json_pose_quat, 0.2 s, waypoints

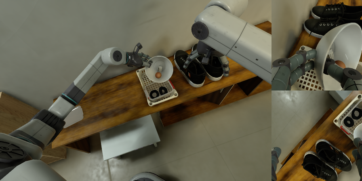R 684 59 297, 0 0 -100, 0 100 0, 126, tips 0 -75 146, 12 74 147, -12 74 147. L 728 336 188, 63 -37 -68, -50 -86 0, 0, tips 0 7 144, 12 -7 145, -12 -9 146. Camera 280 46 782, 36 39 -85, 47 -86 -20
{"right": {"position": [0.684, 0.059, 0.297], "rotation": [0.001, 0.000, -1.000, 0.001], "gripper": 0.126, "thumb": [0.000, -0.075, 0.146], "index": [0.012, 0.074, 0.147], "middle": [-0.012, 0.074, 0.147]}, "left": {"position": [0.728, 0.336, 0.188], "rotation": [0.104, 0.886, -0.239, 0.384], "gripper": 0.000, "thumb": [0.000, 0.007, 0.144], "index": [0.012, -0.007, 0.145], "middle": [-0.012, -0.009, 0.146]}}

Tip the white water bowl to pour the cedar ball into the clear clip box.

{"right": {"position": [0.683, 0.059, 0.298], "rotation": [0.000, 0.000, -1.000, 0.001]}, "left": {"position": [0.729, 0.333, 0.189], "rotation": [0.104, 0.882, -0.245, 0.390], "thumb": [0.000, -0.014, 0.132], "index": [0.012, 0.006, 0.139], "middle": [-0.012, 0.007, 0.138]}}
